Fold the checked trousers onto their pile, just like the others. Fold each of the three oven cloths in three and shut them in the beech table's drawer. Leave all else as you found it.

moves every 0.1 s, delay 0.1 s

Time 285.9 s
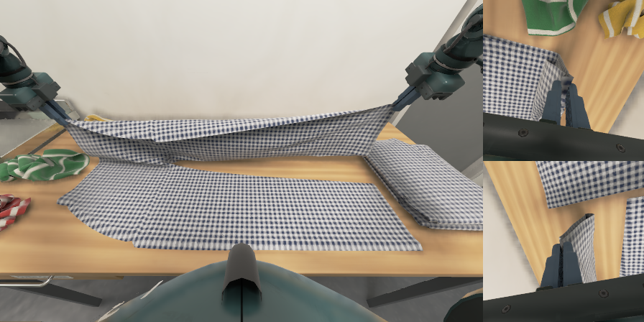C543 R615558368499594534500534406003e615504273 L361569368500598520500480598008e393538293 E500543

hold
hold
hold
hold
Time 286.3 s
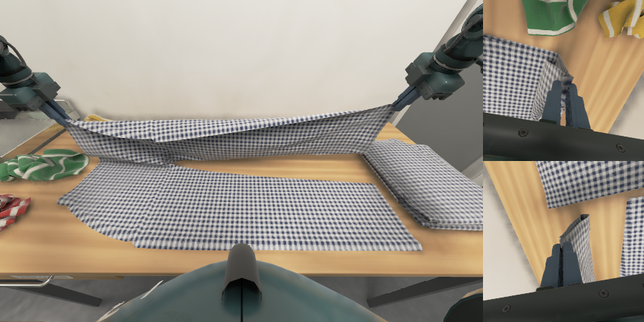C543 R615558368499594534500534406003e615504273 L361569368500598520500480598008e393538293 E500543

hold
hold
hold
hold
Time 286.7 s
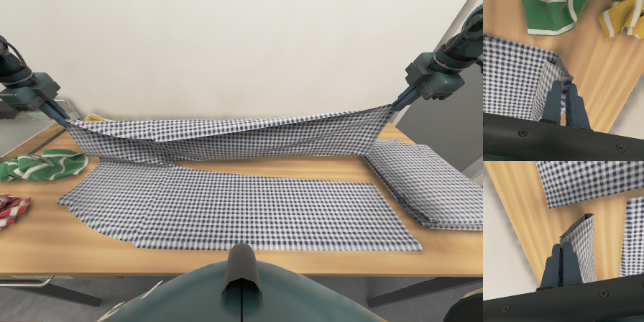C543 R615558368499594534500534406003e615504273 L361569368500598520500480598008e393538293 E500543

hold
hold
hold
hold
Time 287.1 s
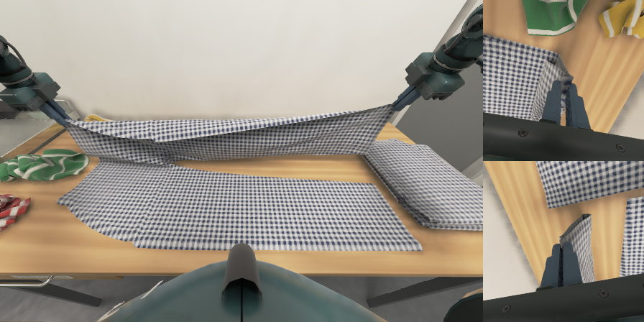C543 R615558368499594534500534406003e615504273 L361569368500598520500480598008e393538293 E500543

R501500499 L499501499
R501503496 L499503496
R501507492502501500500 L499505491
R501510486503501499500 L499508486
R502513482503500499500 L499510483
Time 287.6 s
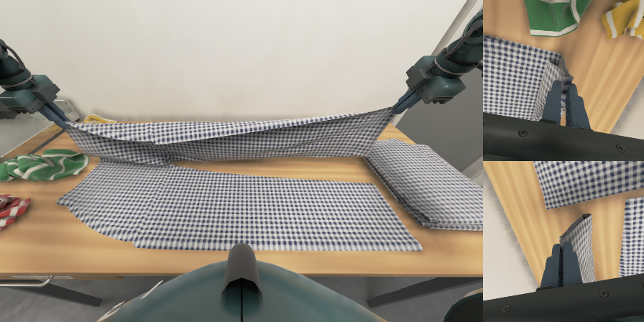C543 R615560365499593536500536407003e617504271 L361570366500598520500480598008e391541291 E500543

R501514481503500500500 L499511482
R501514481503500500500 L499510483
R501514481503501499500 L499510483
R501514480504501499500 L499510484
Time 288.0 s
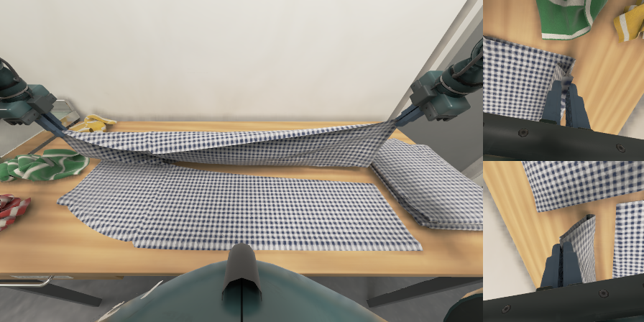C543 R615566357500592540500540408003e623507262 L360574359500598520500480598008e384549283 E500543

R501513480504500500500 L499510485
R501513480503500500500 L500510486499500500500
R501512480503500499500 L500510486
R501511479503501499500 L499509487499500500500
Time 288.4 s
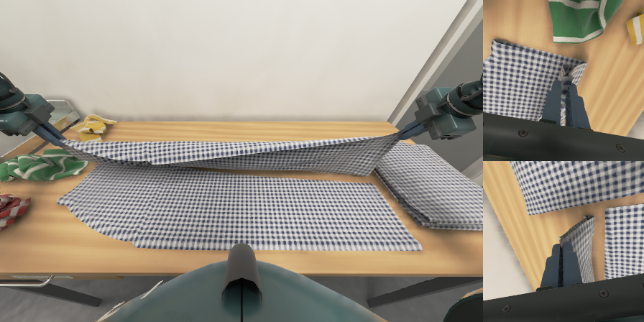C543 R615571349500590544500544410003e629512252 L361579354500598520500480598008e380553277 E500543

R501511478503501500500e514534475 L499508488499500500500
R501511478e514548477 L499508489499500500500
R501511480502500500500 L499508490
R499509484502500499500 L499506491499500500500
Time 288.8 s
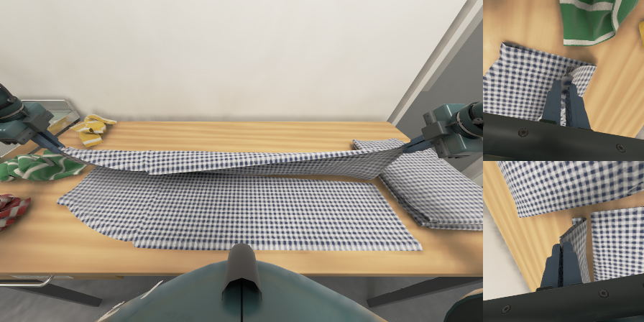C543 R615576339499588548500548412003e634527242 L361582349500598518500482598008e377555271 E500543

R499509484502500499500e493588498 L500505491
R501510480502501499500e488569492 L499507490
R502510477503502499500 L499508489499500500500
R502510477503501499500 L499508489
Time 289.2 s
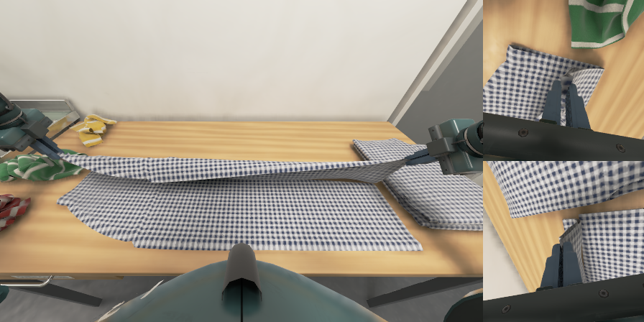C543 R614580332499586551500551414003e633561238 L361585345500598518500482598008e375557267 E500543

R502511477502501500500 L499508490499500501500
R502510477502501500500 L499508490498500501500
R501510477503501499500 L499508489
R501511478503501499500 L500508489
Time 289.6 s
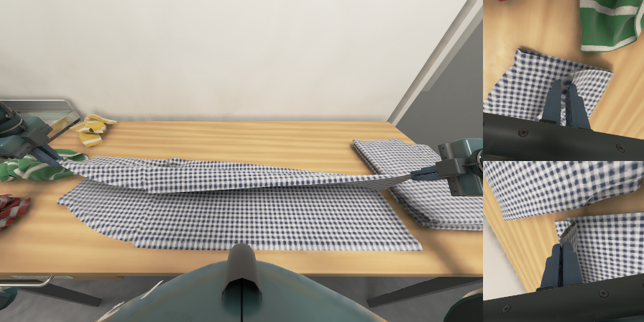C543 R614584323499584555500555416003e627576231 L360588342500599516500484599008e374557263 E500543

R501512478503501499500 L500509489499500500500
R501511478503500499500 L499509489498500500500
R501511477503500499500 L499510488
R501511476503501499500 L499509488498499500500
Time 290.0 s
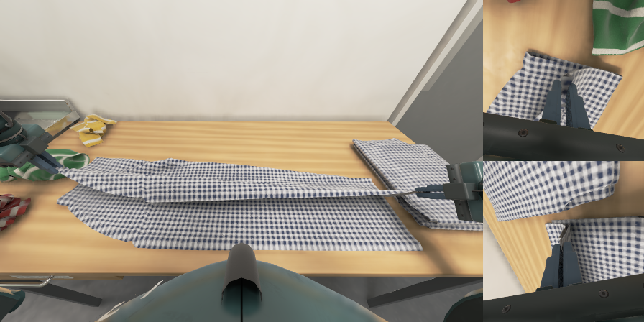C543 R614589314499581559500559419003e619586221 L361592337500599514500486599008e372557259 E500543

R501512476503501499500 L500509488
R501512478503501499500 L499510489498500500500
R501512479 L499511489
R501513480503500500500 L499512489498500501500
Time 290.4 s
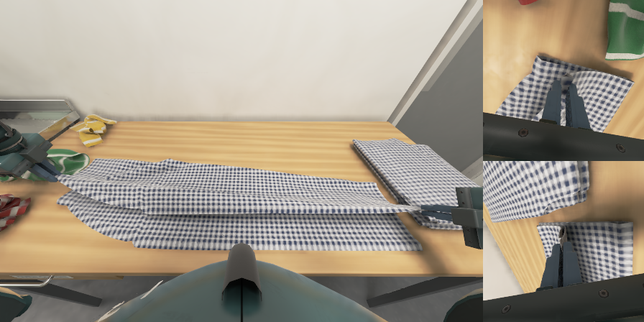C543 R613594304500579562500562421003e609593210 L361596333500599512500488599008e370556254 E500543

R500515481503500500500 L499512489
R500516483503501499500 L500513491
R501517485503501499500 L499514492
R501520487503500499500 L500516492
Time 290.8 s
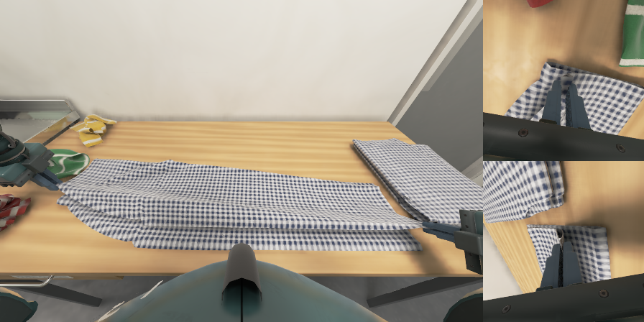C543 R613601297500576565500565424003e598598200 L360602329500599511500489599008e369555250 E500543

R502520489503500499500e476501481 L500516492499500500500
R502516492 L500514494
R502511494501501500500 L500510497
hold
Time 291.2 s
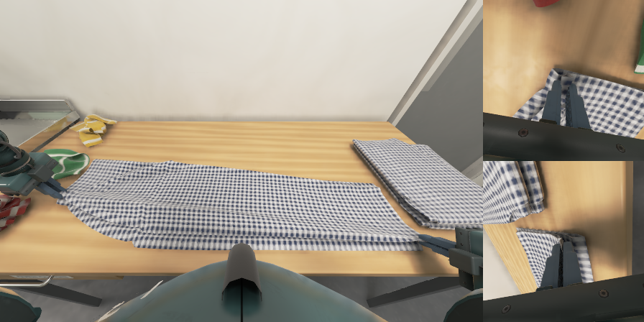C543 R613608294499573568500568427003e588599193 L361608327500600510500490600008e368554247 E500543

hold
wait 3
L500500497
R502500499 L499501495
R502500498 L499501492
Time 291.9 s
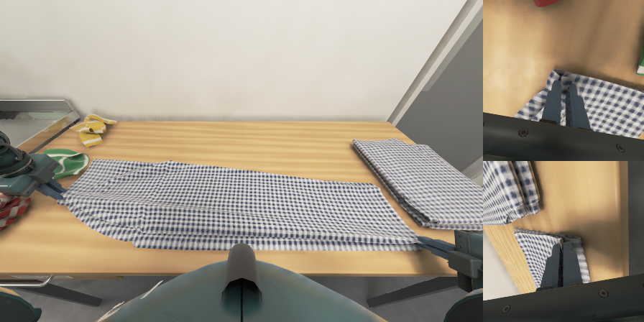C543 R613609293499573568500568427003e586599192 L361608327500600510500490600008e368554247 E500543

R502501498 L499501491
R502500498 L499501491
R502500498501501498500 L499501490
R502500498 L499501490
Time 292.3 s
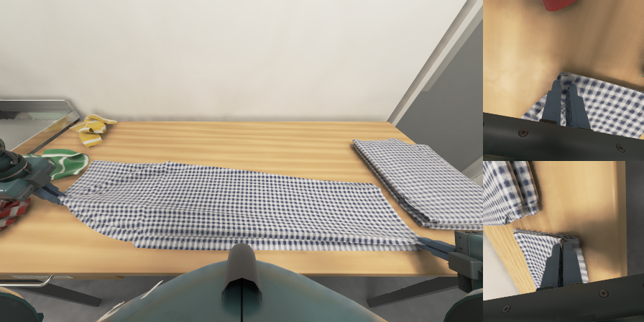C543 R613609293499573568500568427003e586599192 L360609324500599510500490599008e367550244 E500543

R502501498 L499501490
L499501492
R502500498 L499501494
hold
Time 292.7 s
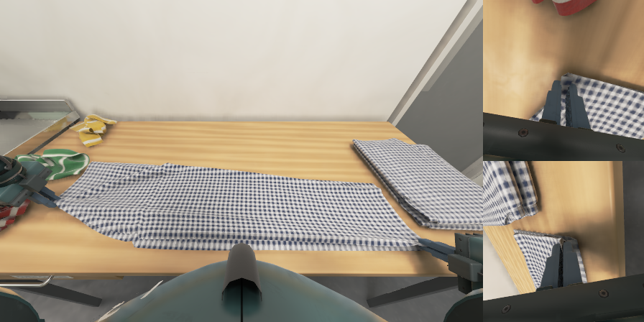C543 R613609292500573569500569427003e584599191 L360609321500599510500490599008e367545241 E500543

hold
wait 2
L500500500500500500500
hold
hold
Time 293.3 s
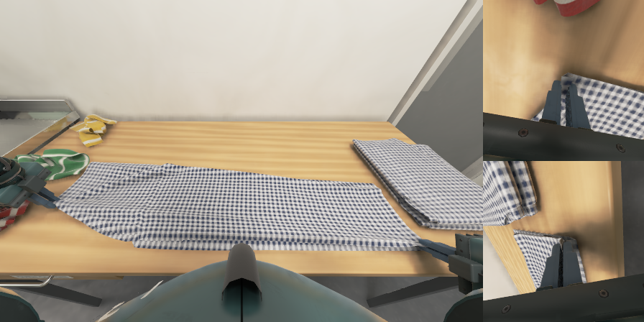C543 R613609292500573569500569427003e584599191 L360609320500599510500490599008e366544240 E500543

hold
R502499500500500499520 L500500499500500500522
hold
hold
R500500500500500500500
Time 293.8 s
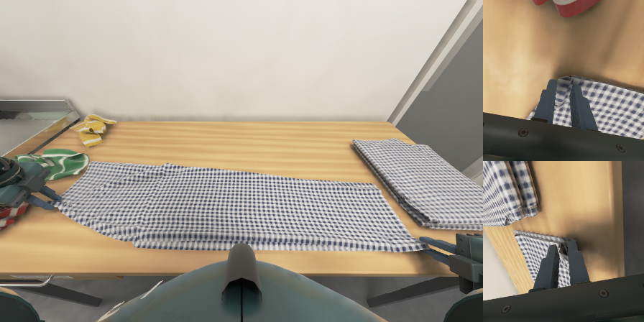C543 R613609292501573569501569427018e584599191 L360609320500599511500489599024e366544240 E500543

hold
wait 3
R501499499 L499500499
R506497496499500500500 L496497499
R511495492498500500500 L492493498499500500500
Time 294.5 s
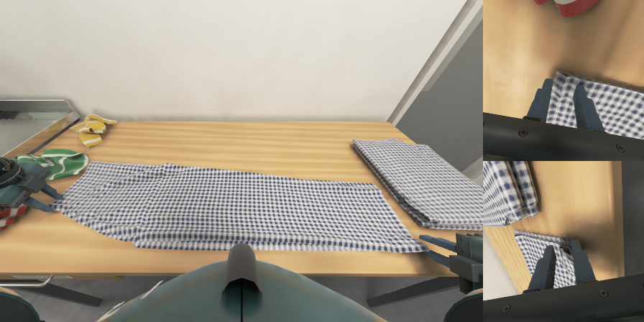C543 R613609292501573569501569427023e585599191 L360609320500599511500489599030e366543240 E500543

R514492490497500501500 L489488499
R515488491496500501500 L489485500
R513486495494500501500 L492484500500500501500
R510485499493500500500 L495483500
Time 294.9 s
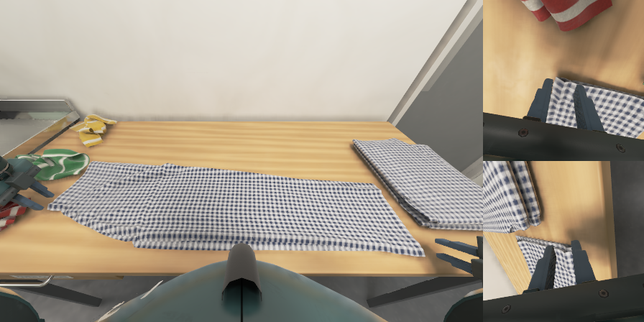C543 R619606288500576565500565424023e590596190 L356605319500600510500490600030e366543240 E500543

R508483501493500500500 L497483500
R506481502493500500500 L498483499
R505479503492500500500 L498483499
R505478504492500500500 L499483499
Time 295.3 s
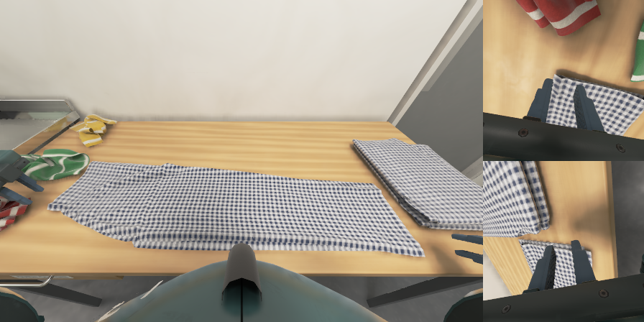C543 R623599288500582557500557418023e601591194 L354598319499600510500490600030e366541240 E500543

R504477506493500500500 L499483499
R502475508493500500500 L499482498
R500474510493500500500 L500483498
R500473512493500501500e531468522 L501484498
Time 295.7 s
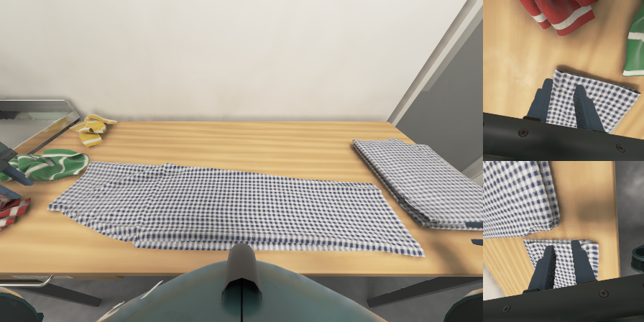C543 R624589290500588547500547412023e615583203 L353590319499600510500490600030e366539239 E500543

R499477512494500501500e526467515 L500486498
R498484509496500500500e517475511 L500490498
R498492505 L500496498
L500499499
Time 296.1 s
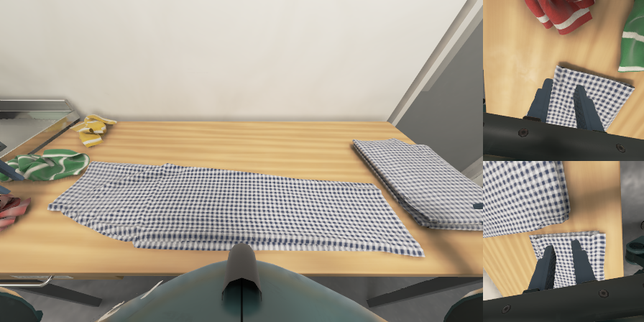C543 R624580295500592539500539408023e625570210 L354585318499600510500490600030e366538239 E500543

hold
hold
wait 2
R499500500 B500499500
R497500500 B500497500
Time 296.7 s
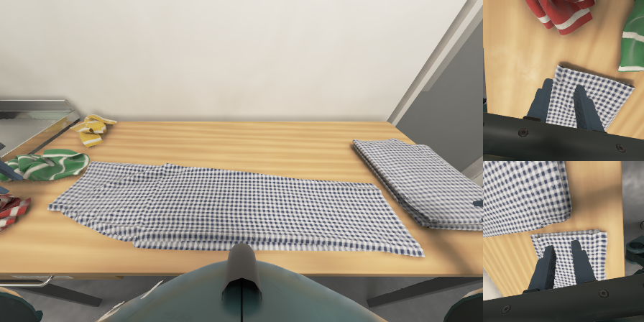C543 R624579295500592539500539408023e626570211 L354584317499600510500490600030e366538239 E500543

R495501501 B499495500
R494501501 B499493500
R492500502 B498491500
R490500502 B498490500
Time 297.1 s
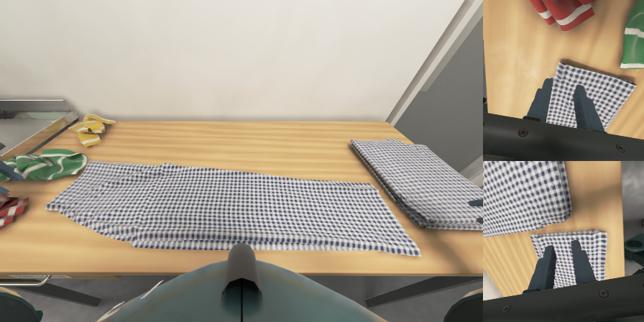C543 R621579296500592539500539408023e626570211 L354584318500600510500490600030e366538239 E500543

R488500502 B498488500
R487500502 B498487500
R486500503 B498486500
R485500503 B498485500
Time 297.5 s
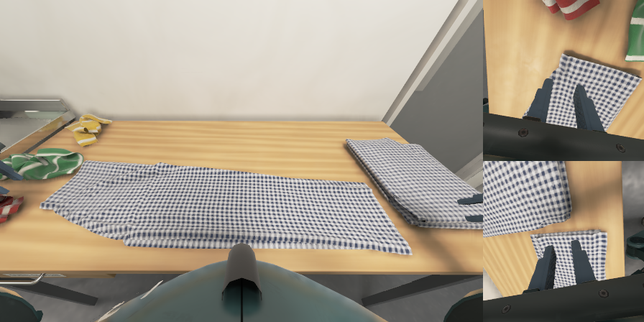C543 R616579296500592539500539408023e626569212 L354584317499600510500490600030e366538239 E500543

R484499503 B497484500
R484500503 B497484500
R484500503 B497484500
R484499503 B498484500
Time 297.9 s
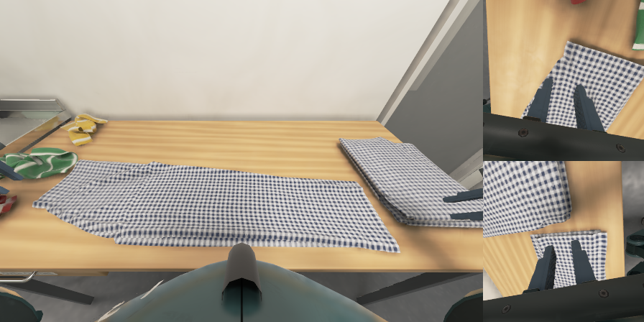C543 R609579298500592539500539408023e627568214 L354584318499600510500490600030e365538239 E500543

R485500503 B498485500
R486500503 B498486500
R486499502 B497486500
R487500502 B497487500
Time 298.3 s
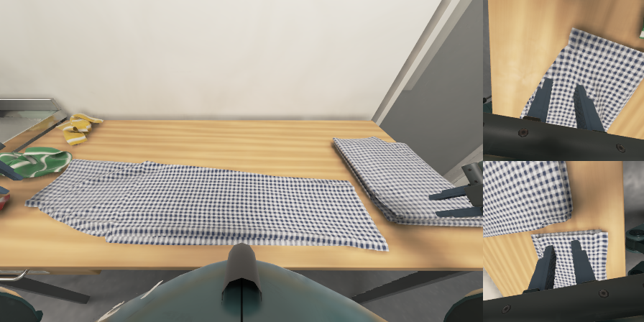C543 R603579299500592539500539408023e629565217 L354584317499600510500490600030e366538239 E500543

R489501502 B498489500
R491500502 B499491500
R492499502 B499492500
R494500501 B499494500
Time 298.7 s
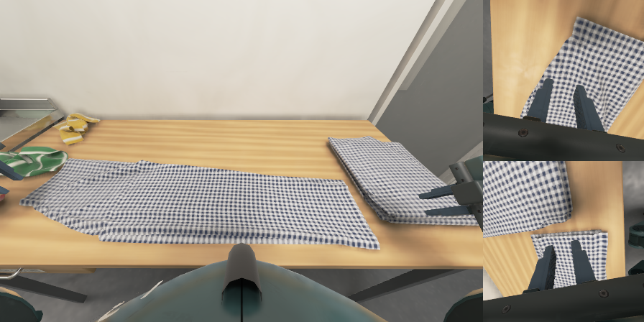C543 R598579299500592539500539408023e630563219 L354584317499600510500490600030e366538239 E500543

R496500500 B499496500
hold
hold
R500500500
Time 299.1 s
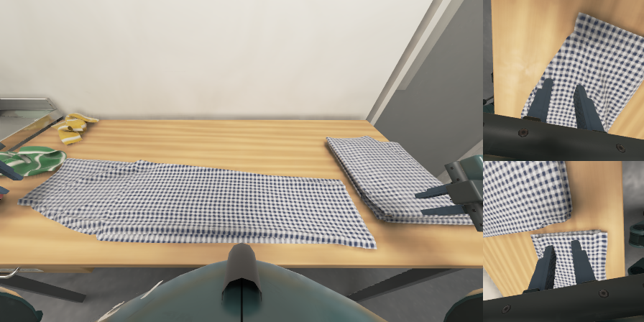C543 R597579300500592539500539408023e631562220 L354584317499600510500490600030e366538239 E500543

B500499500
B499495500
B498491500
B498487500
B498483500
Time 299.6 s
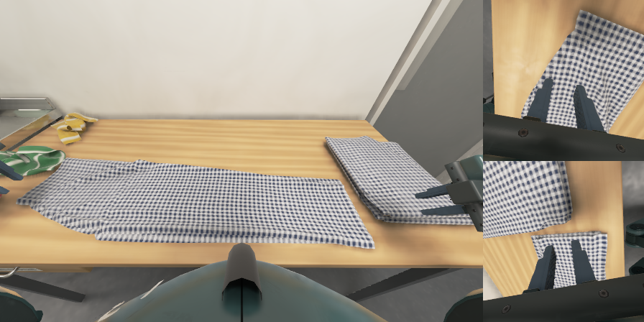C543 R597579300500592539500539408023e632562220 L354584317500600510500490600030e366538239 E500543

B497479500
B496476500
B495473500
B495469501
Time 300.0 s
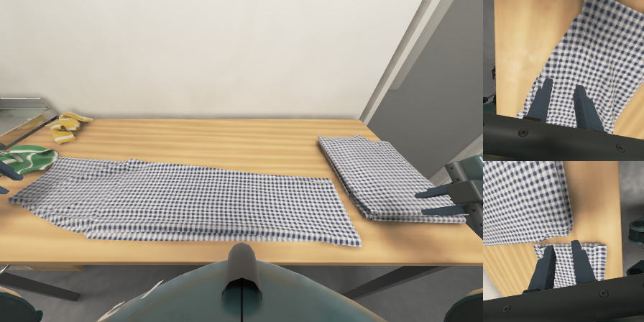C543 R597579300500592539500539408023e631562220 L354584317500600510500490600030e366538239 E500543

B495467501
B494465500
B494464500
B494462500
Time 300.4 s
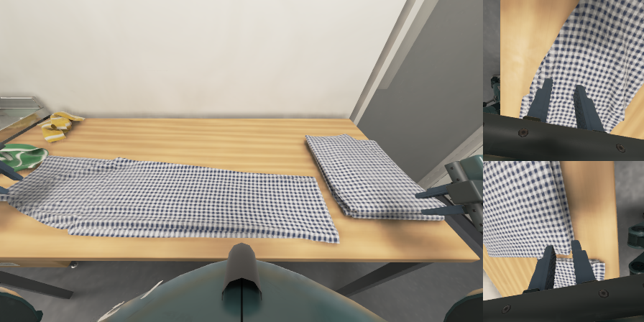C543 R597579300500592539500539408023e631562220 L354584317499600510500490600030e366538238 E500543

B494461500
B494461500
B494462501
B494463501
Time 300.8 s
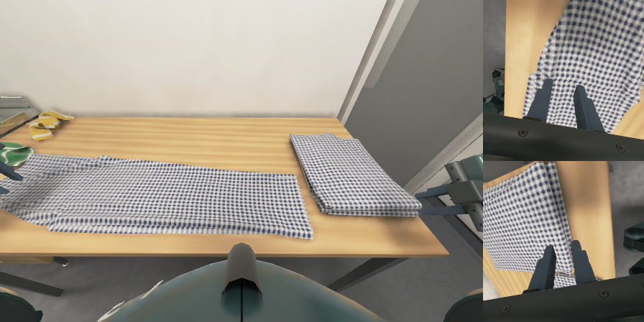C543 R597579300500592539500539408023e631562220 L354584317499600510500490600030e366538239 E500543

B494464500
B494466500
B495468500
B495470500
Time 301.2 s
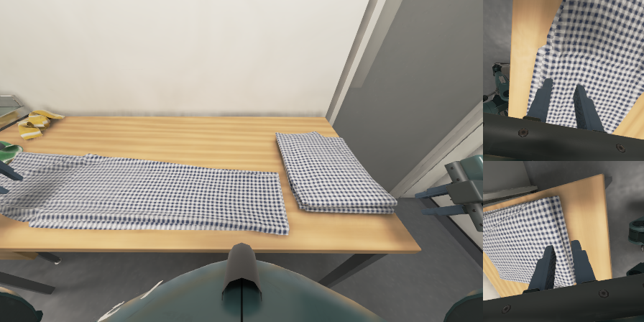C543 R597579300500592539500539408023e631562220 L354584317499600510500490600030e366538239 E500543

B496473500
B496477500
B497480500
B497484500
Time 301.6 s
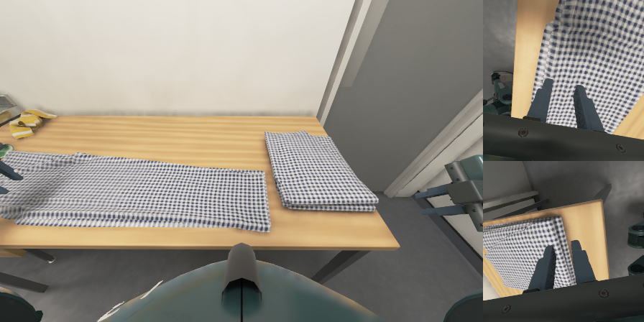C543 R597579300500592539500539408023e631562220 L354584317499600510500490600030e366538239 E500543

B498489500
B499493500
hold
hold
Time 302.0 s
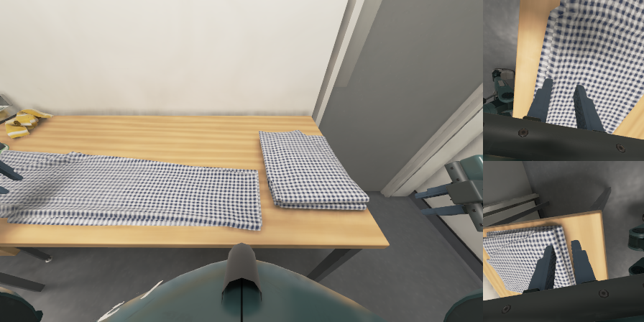C543 R597579300500592539500539408023e631562220 L354584317499600510500490600030e366538239 E500543

hold
hold
hold
hold
hold
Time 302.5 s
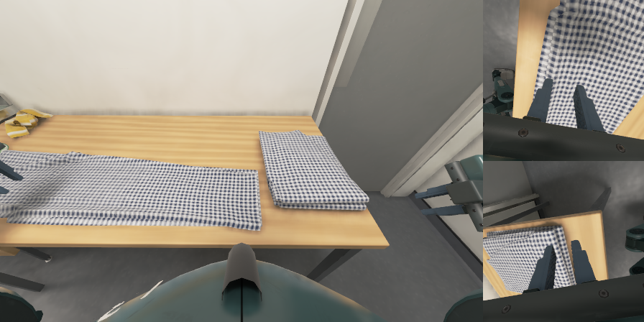C543 R597579300500592539500539408023e631562220 L354584317499600510500490600030e366538239 E500543

R499501501
R499502502500499501500
R498502502500499502500e499506501
R497503503500499503500e498509503
R496504504500498504500e497511504
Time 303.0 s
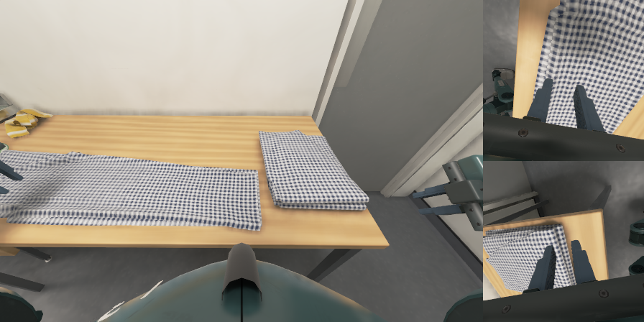C543 R596580300498592539500539408023e631563220 L354584317499600510500490600030e366538239 E500543

R495505505500497505500e497509504
R493505507500497505500e497511507
R492506508500496505500e497512509
R490506509500495506500e496514510
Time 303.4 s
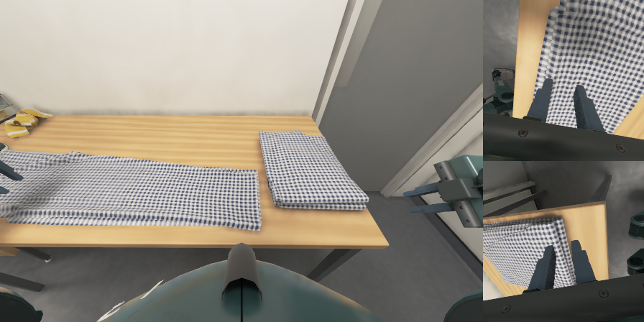C543 R594582303490592539501539408023e630567223 L354584317499600510500490600030e366538239 E500543

R488506510500494507500e495515512
R485506512501494507500e494515514
R482507514501493507500e494515517
R480505515501491507500e494515520
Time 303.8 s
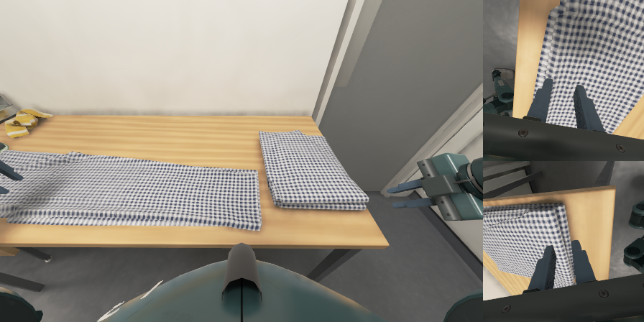C543 R588585307478590537505539408023e628573228 L354584317499600510500490600030e366538239 E500543

R478504516501490507500e493515522
R475503517501489506500e493514524
R472502518502488506500e491512527
R469501518502487506500e491511528
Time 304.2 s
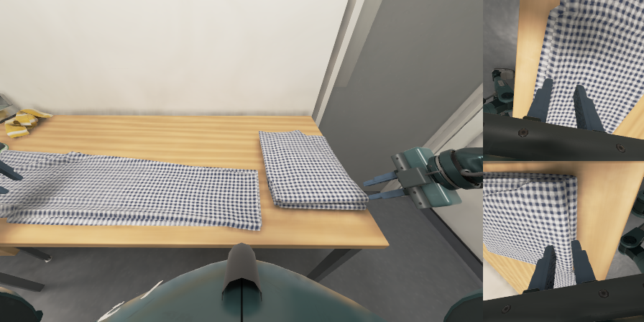C543 R578586314464587534515541410023e625579237 L354584317499600510500490600030e366538239 E500543

R466499518503486505500e490509531
R465497518503485504500e489506533
R463496518503484503500e489503535
R462495516503484502500e489499536
